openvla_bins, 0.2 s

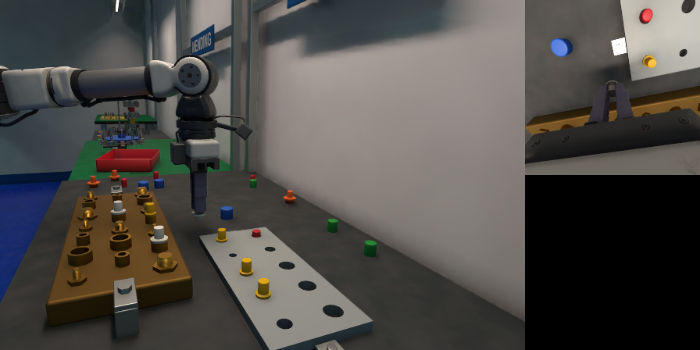R -116 53 625, -2 98 22, 41 21 -89, 12. Base. Camera 256, 3 -97 -23

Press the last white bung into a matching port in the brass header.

108 107 127 128 125 127 0 128 128 128
